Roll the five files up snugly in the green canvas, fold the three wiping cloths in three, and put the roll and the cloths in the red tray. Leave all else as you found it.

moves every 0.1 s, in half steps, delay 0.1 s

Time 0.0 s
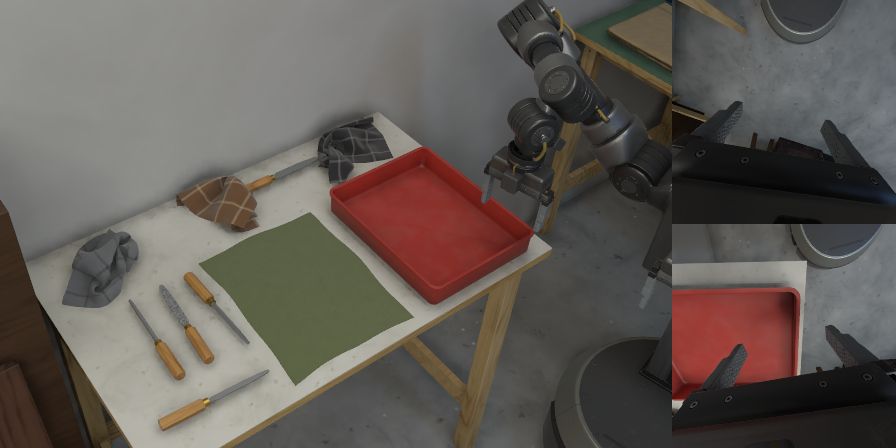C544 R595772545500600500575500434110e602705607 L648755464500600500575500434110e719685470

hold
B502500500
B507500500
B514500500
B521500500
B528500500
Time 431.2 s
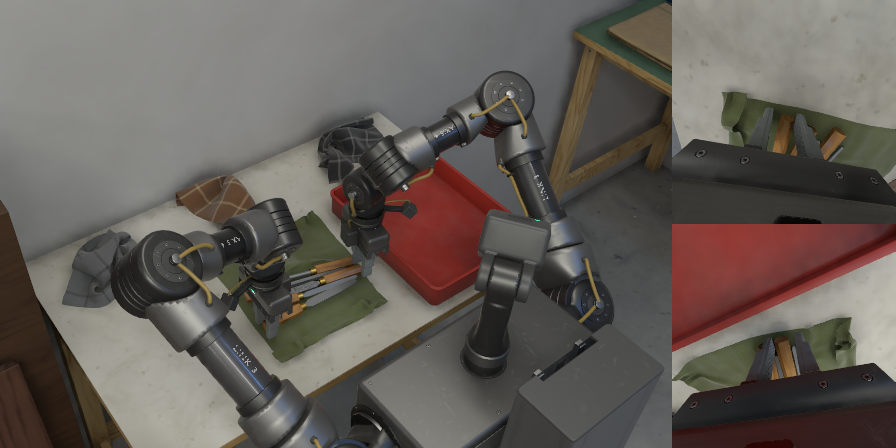C544 R523797530500600501544501410028e580711551 L478799492500600500444499583030e446710443

R500518502 L508500510e511494507
L506500508
R499518504
hold
hold
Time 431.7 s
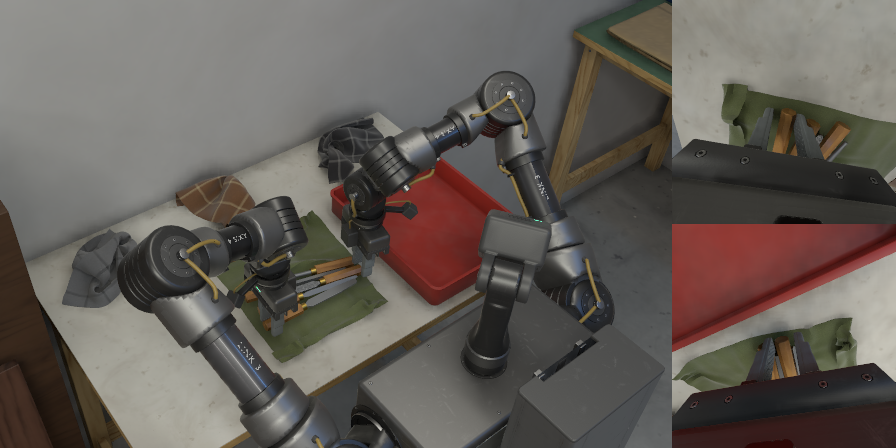C544 R523797530499600501544502410028e580711551 L481799494500600500444499583030e448709444

hold
hold
L497502505
hold
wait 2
R502510500
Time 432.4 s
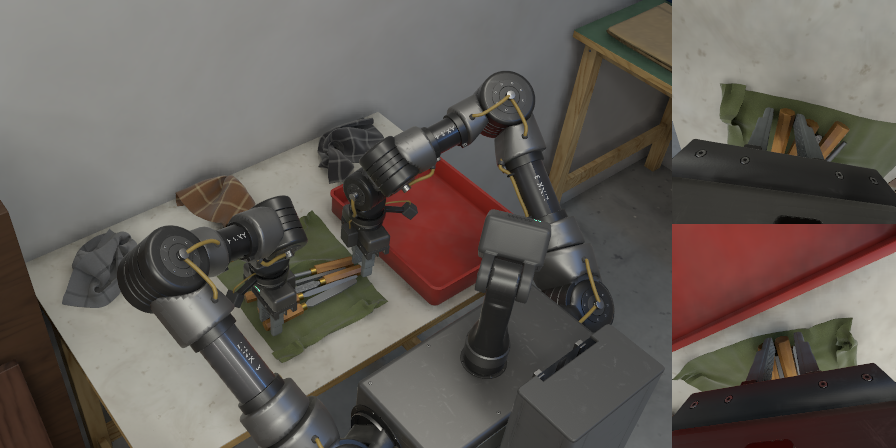C544 R523797530499600501544502410028e580711551 L480799494500600500444500583030e448709445

R502502500e501496496
R499500504
R496496507
R496496507
R496500507
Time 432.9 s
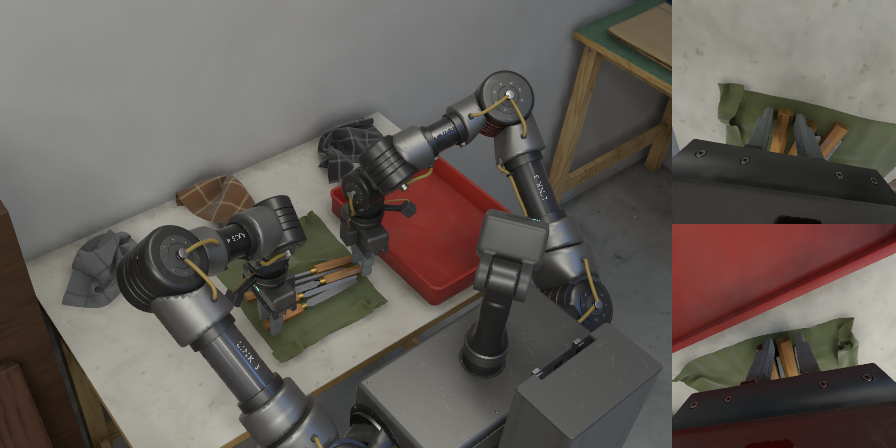C544 R523797531500600500544500410029e580711550 L480800495500600500444500583030e448709444

hold
hold
R503502497
R504502491
R504506491
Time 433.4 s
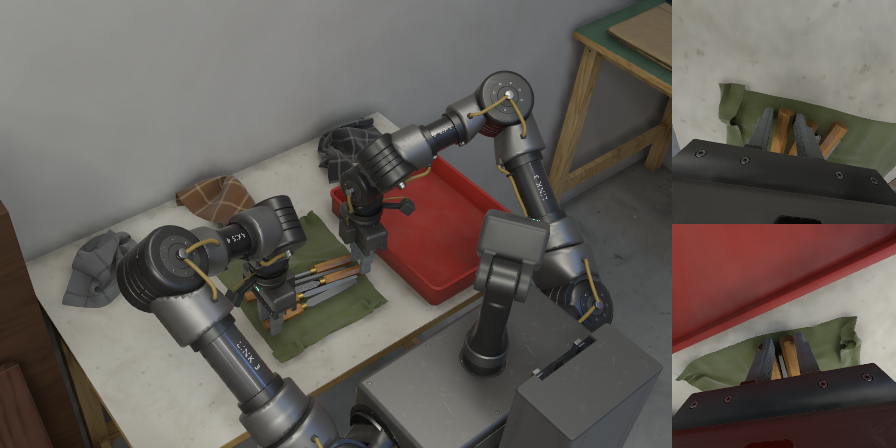C544 R523797532500600500545500410029e580711550 L480799494500600500444500583030e448709444

R503508495
R500510498
R500510500
R500508500
hold
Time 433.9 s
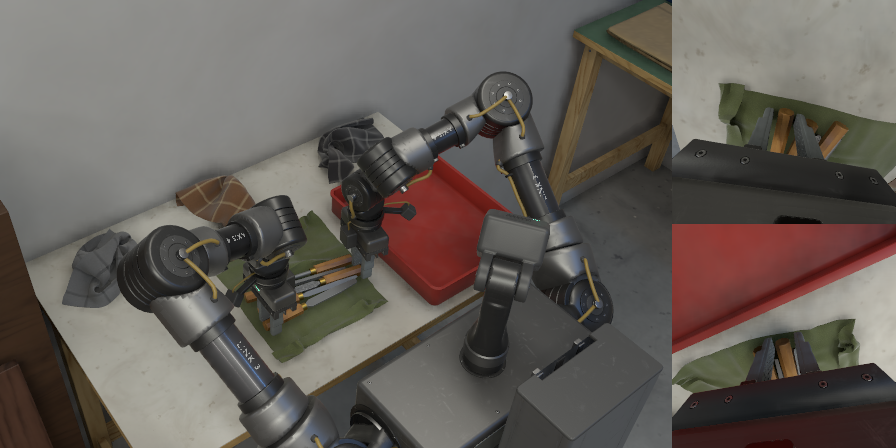C544 R523799530500600500545500410029e580712551 L480799495500600500444500583030e448709444

hold
hold
R500500502500500500494 L500500500500498500494
R500500502500500500490 L500500502500496500489
R499500504
hold
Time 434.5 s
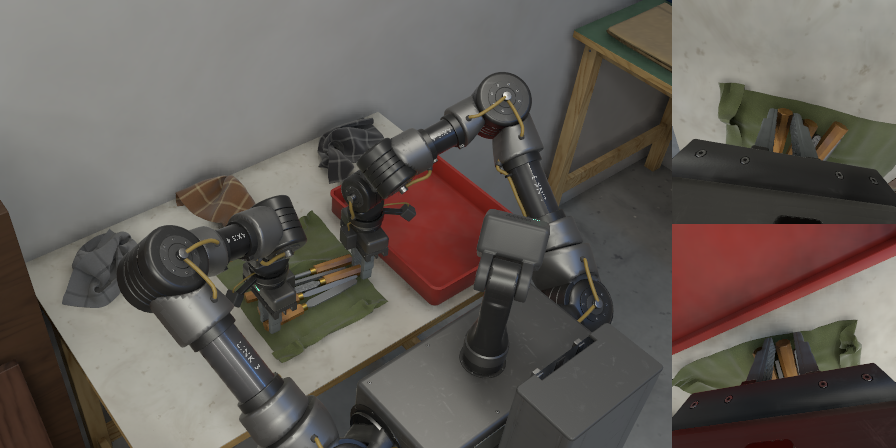C544 R523799531500600500545500410021e580712551 L480799495500600500443500582020e448709444

L498500500
hold
R500500500500500500492 L500500500500500500492
hold
hold
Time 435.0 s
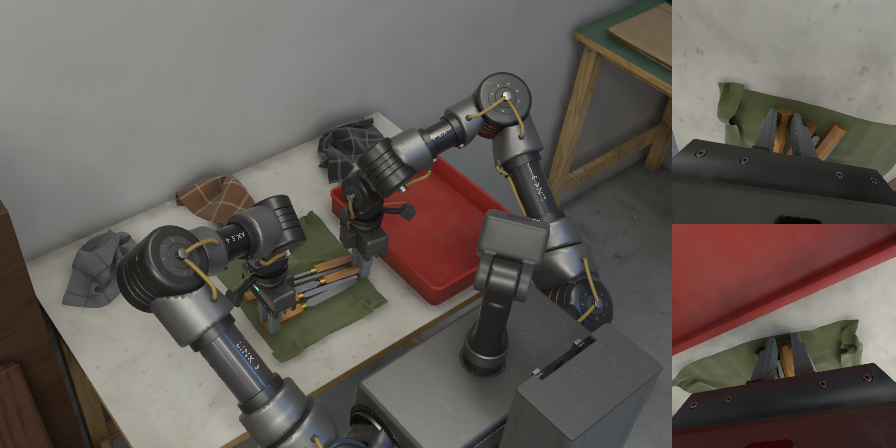C544 R523799531500600500545500410020e580712551 L480799495500600500442500582020e448709444

L500500500
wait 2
R500498500504500501500 L500496500
R500496500509500504500 L500490498
R500496500515500505500 L501482496
R500494500523500507500 L502474492
R500494500527500508500 L501470488
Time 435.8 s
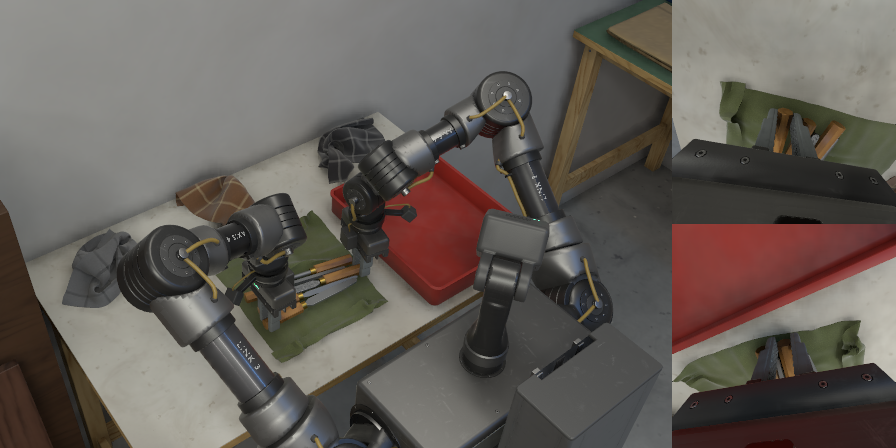C544 R523799531498600506544506411020e579711550 L480798495500600500442500582020e448708444

R498494498530500511500 L496472481500498500500
R498496498532498511500e479466458 L494476474
R498498500532498513500e476456443 L491480469500496500500
R500498500530498513500 L487484466
R502498500526498512500e474474451 L485490466500496498500
